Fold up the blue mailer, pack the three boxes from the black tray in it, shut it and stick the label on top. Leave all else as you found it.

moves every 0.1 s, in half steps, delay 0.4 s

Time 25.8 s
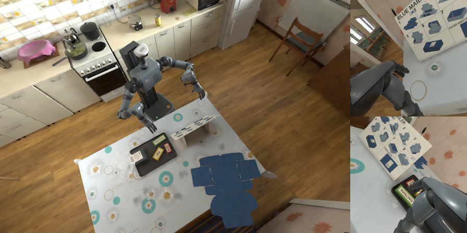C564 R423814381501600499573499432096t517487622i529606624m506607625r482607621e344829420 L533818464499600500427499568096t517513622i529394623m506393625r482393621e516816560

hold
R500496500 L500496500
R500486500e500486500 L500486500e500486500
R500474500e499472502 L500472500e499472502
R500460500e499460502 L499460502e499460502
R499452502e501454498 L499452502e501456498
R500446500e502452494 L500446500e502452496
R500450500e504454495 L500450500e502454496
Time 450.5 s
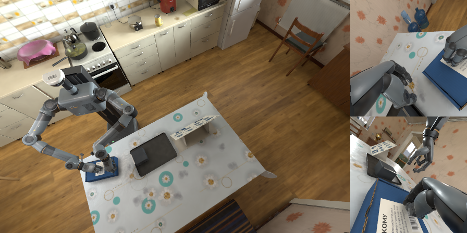C564 R320823290544589490587455482000t515546620i524550624m506551624r487542559e205761336 L357802293511597523489478597031t517477624i526430625m506429625r487460567e397749385

R496484520t503500499i500497499m500497499r500501498
R491486544t501495501i500500501m500499500r500501498
R489500554t501495501m500499500r500500501
R492516536m500499500r500499503
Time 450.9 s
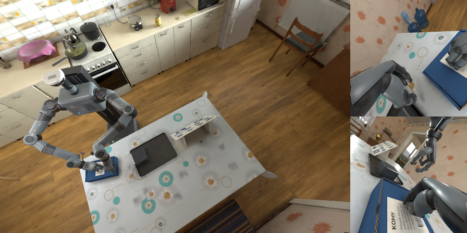C564 R320826291544589490587455482000t515547620i524551625m506551624r487542557e204763337 L356802293511597523489478597031t517477624i526430625m506429625r487460567e397749385

R497524514m500500499r500498504
Rr500499504
R500502500t501502500i500497499m500498499r500499503
R498490499t502512495i499491496m500492496
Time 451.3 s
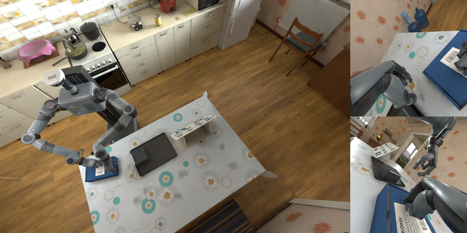C564 R318823298544589490587455482000t516544620i524553625m506552625r486543555e198764339 L357803293511597523489478597031t517477624i526430625m506429625r487460567e397749385

R483482495t504523488i499485492m500487492r500500499
R455484488t503518490i499488494m500490494r500501497
R446500489t502509495i499493497m500495497
R465518495t501501499i500497500m500499500r500501497
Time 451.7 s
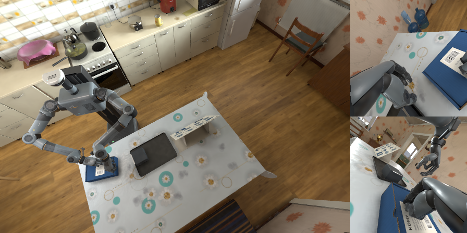C564 R318826301544589490587455482000t516544620i524553626m506552625r487542560e198766340 L356802293511597523489478597031t517477624i526430625m506429625r487460567e397749385

R486524498t500494501i500501501m500502501
R498514499m500502501
Rm500502501r500499502
Rt501507498i500494498m500497499r500499503
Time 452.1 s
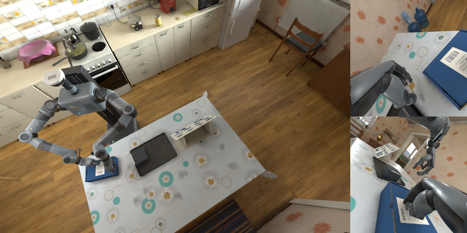C564 R311823299544589490587455482000t516546619i524552625m506549623r487542559e193762342 L357803293510597523489478597031t517477624i526430625m506429625r487460567e397749385

Rt502518493i499488494m500491495
Rt504525489i499484492m500487492r500501500
Rr500501498
R500502500t504522490i499484493
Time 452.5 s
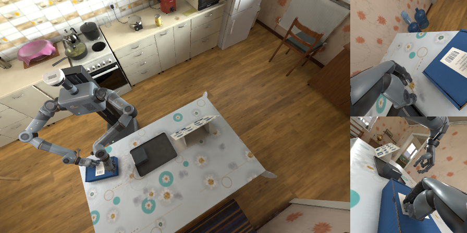C564 R308826299544589490587455482000t516543619i524554626m506550624r486542557e192763343 L357802294511597523489478597031t517477624i526430625m506429625r487460567e397749385

R498494499
R492480499t504518492i499485494m500489494
R476464497t502503498i500497497m500500498r500499503
R453460494t500482503i501511501m500515501r500497507
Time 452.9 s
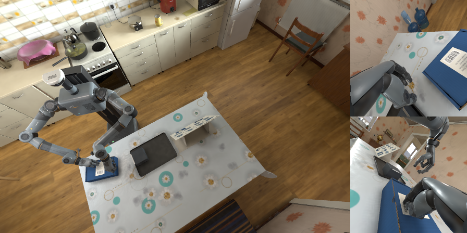C564 R309826299544589490587454482000t516547619i524552625m506550623r487543558e192763343 L357802294511597523489478597031t517477624i526430625m506429625r487460567e397749385

R428464492t500474503i502518500m500522502r500499507
R409468489t499475504m500517502r500500506
R401472488r500500504
R401474490i500503500
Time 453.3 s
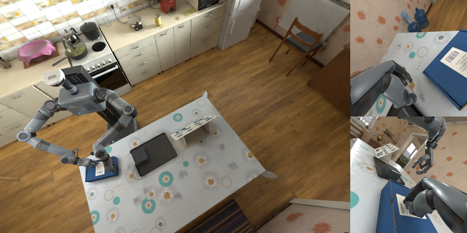C564 R306822299544589490587455482000t517548620i524554625m506551624r487542558e190759343 L357803293511597523489478597031t517477624i526430625m506429625r487460567e397749385

R401472490
R403472489m500500499e470456542
R403474489t501500500i500499499
R418478490t501501500
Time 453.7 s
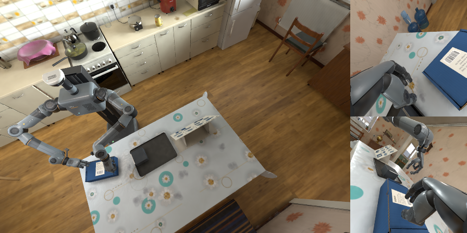C564 R288815297544589490587455482031t516523623i526571625m506571625r487541566e180748351 L356802293511597523489478597031t517477624i526430625m506429625r487460567e397749385

R440486493
R467492495
R488498497
hold
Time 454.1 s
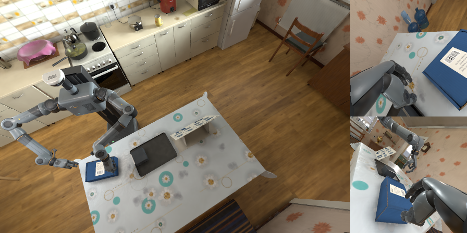C564 R267809295544589490587454482033t516522623i526572625m506571625r487540567e173739361 L357803293511597523489478597031t517477624i526430625m506429625r487460567e397749385

R500500500
hold
hold
hold
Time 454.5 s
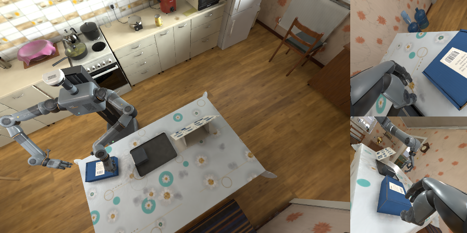C564 R258807294544589490587455482032t517523623i526571624m506571624r487540567e170738364 L356802293511597523489478597031t517477624i526430625m506429625r487460567e397749385

hold
hold
hold
hold
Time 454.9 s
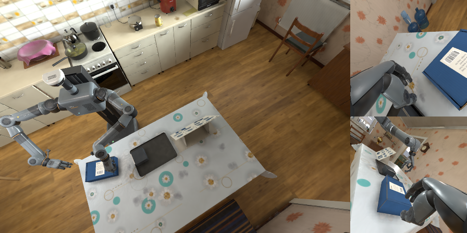C564 R258807294544589491587455482032t517523623i526571624m506571624r487540567e171738364 L357802293511597523489478597031t517477624i526430625m506429625r487460567e397749385

hold
hold
hold
hold
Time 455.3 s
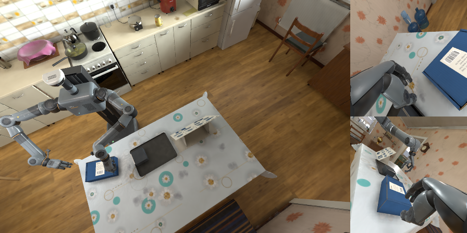C564 R258807294544589491587455482032t517523623i526571624m506571624r487540567e171738364 L357803293511597523489478597031t517477624i526430625m506429625r487460567e397749385

done
